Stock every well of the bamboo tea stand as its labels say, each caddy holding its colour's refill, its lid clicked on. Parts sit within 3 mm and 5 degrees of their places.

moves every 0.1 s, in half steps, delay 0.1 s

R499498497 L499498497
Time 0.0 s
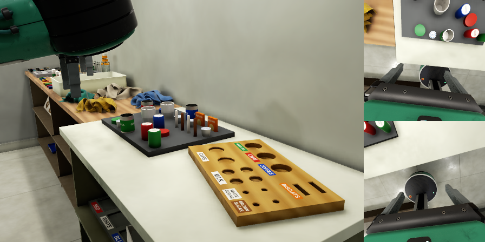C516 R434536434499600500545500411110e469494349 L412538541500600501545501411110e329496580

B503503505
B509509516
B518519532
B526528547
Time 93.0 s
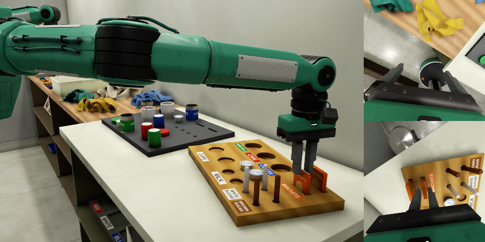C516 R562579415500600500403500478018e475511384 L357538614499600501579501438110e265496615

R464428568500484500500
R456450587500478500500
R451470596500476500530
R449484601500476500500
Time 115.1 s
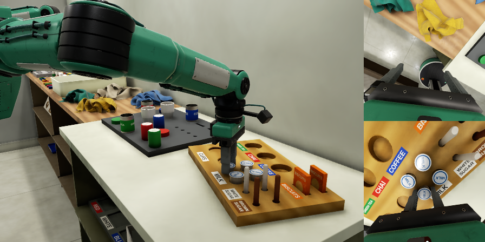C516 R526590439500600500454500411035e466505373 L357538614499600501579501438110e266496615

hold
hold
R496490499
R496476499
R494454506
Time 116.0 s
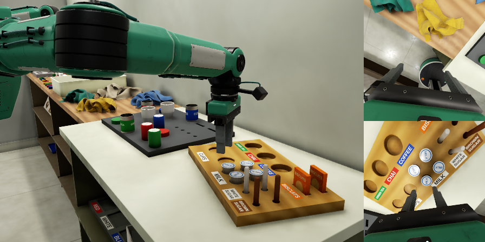C516 R522576445500600500454500411043e465506372 L357538614499600501579501438110e266496615

R449474595
R448486597500500500529
R446494596
R446496598
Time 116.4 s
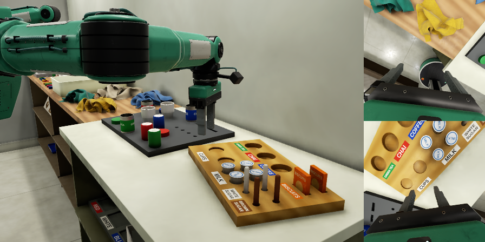C516 R512571465500600500454500411061e471509379 L357538614499600501579501438110e266496615

R446498598
R446498598502500501500
R446498596e543516575
R446498596
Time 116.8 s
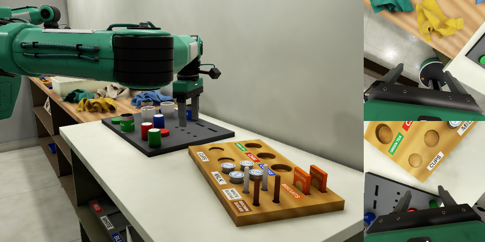C516 R501571486500600500454500411072e481514393 L357538614499600501579501438110e266496615

R448496597
R446498596
R446498596
R446498596
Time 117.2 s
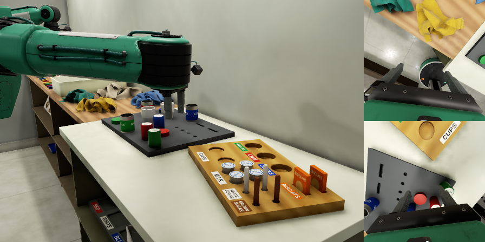C516 R490571507500600500454500411072e489517411 L357538614499600501579501438110e265495615

R448498597e521512605
R448498597
R446496596
R446498596
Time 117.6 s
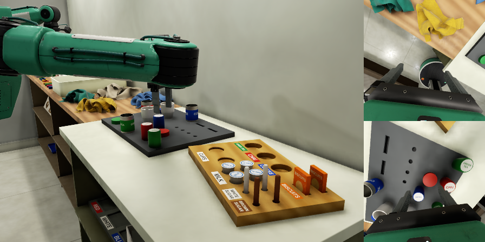C516 R479571528500600500454500411072e493520433 L357538614499600501579501438110e265496615

R448500597
R449502593
R451506589
R460508573
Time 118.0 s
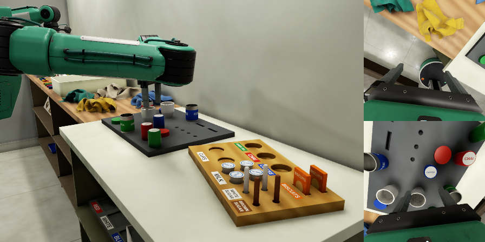C516 R468571548500600500454500411072e492523456 L357538614499600500579501438110e265496615

R473512546
R486510523
hold
hold
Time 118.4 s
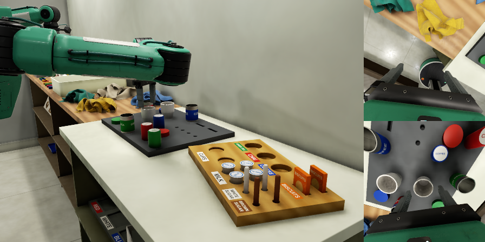C516 R463574558500600500454500411072e490525468 L357538614500600500579501438110e265496615

hold
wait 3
R499498496
hold
R501500496
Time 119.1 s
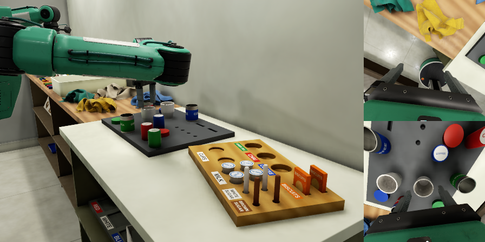C516 R463574558500600500454500411072e490525468 L357538614500600500579501438110e265496615

hold
hold
R502508501
R503520503
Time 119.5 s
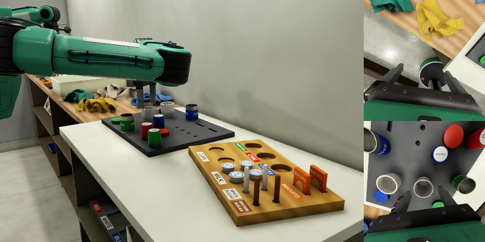C516 R463574557500600500454500411072e490525468 L357538614500600500579501438110e265496615

R501532503
R500538500
R501526498
R501510498
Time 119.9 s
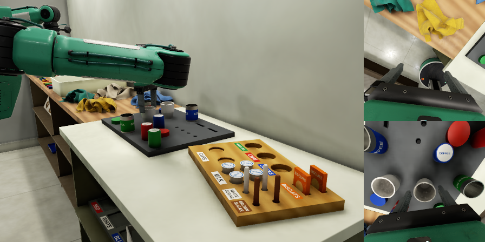C516 R464581558500600500454500411072e489528468 L357538614500600500579501438110e265496615

hold
hold
R499498497500500500481
hold
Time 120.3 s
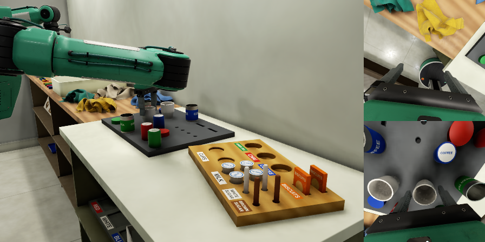C516 R464582558500600500454500411072e489528468 L357538614500600500579501438110e265496615

hold
hold
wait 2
R499482496
R502464492
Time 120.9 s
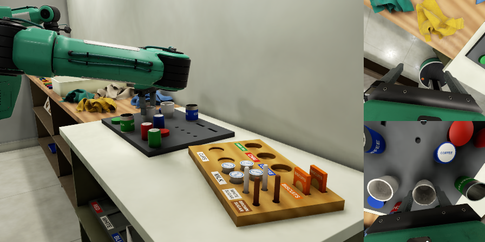C516 R464582558500600500454500411057e489528468 L357538614500600500579501438110e265496615

R510438480
R520422464
R533424443
R545440424
